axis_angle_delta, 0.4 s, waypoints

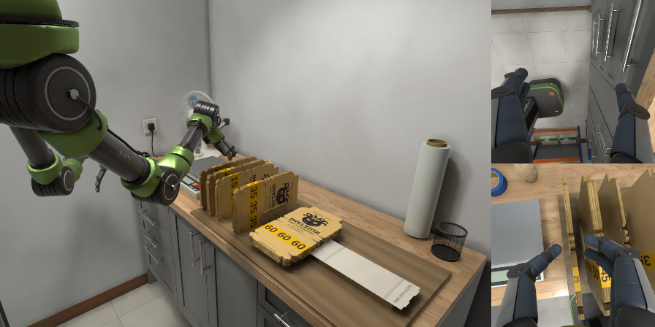R 726 85 1138, 53 -13 -84, -13 -99 7, 33, tips 0 -26 146, 12 25 146, -12 24 146. L 439 591 927, 3 2 -100, 98 -22 2, 126, tips 0 75 145, 12 -74 147, -12 -74 147. Base. Camera -21 -794 1538, 65 67 -36, 72 -69 0

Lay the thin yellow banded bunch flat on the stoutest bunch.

right position: 1.1 -0.1 -3.0; rotation: -0.65 -0.76 -0.01 1.2; gripper: 2.2; thumb: 0.0 0.7 0.0; index: 0.0 -0.5 0.0; middle: 0.0 -0.5 0.0
left position: 0.0 0.0 0.0
base: 0.0 0.0 0.0
